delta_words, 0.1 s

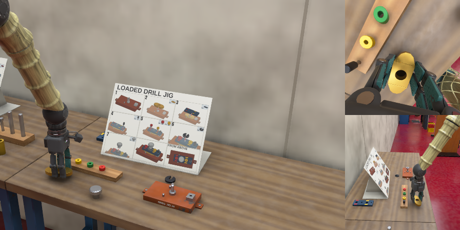R -394 835 1347, 1 100 0, -12 0 -99, 46. Base. Camera 875, 1 41 91, 100 -2 0

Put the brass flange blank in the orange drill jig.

R right 10 up 43 near 3 cw 1 close 10 B500500500
